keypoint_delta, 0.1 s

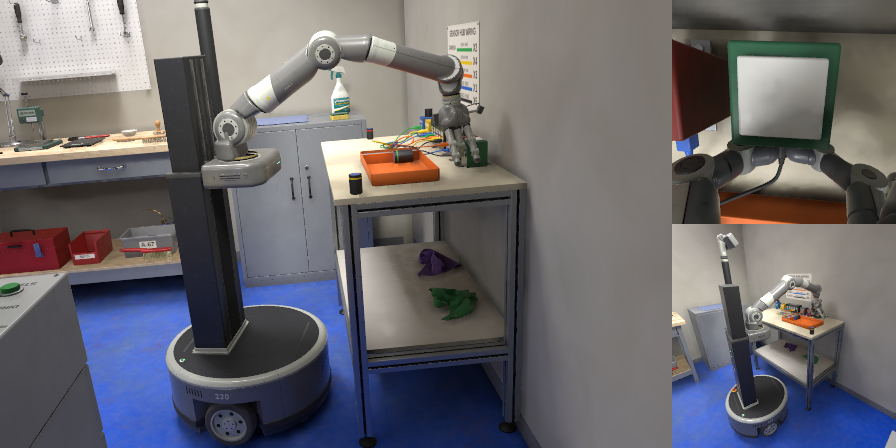R 378 376 1864, 10 99 6, 5 6 -100, 6, tips 0 -17 158, 30 126 155, 0 12 160, -30 126 155. Base. Camera 1274, -2 30 95, 100 8 0

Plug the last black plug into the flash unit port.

R506500500500500494499499506t500518489i500500501m500471480 B500500500
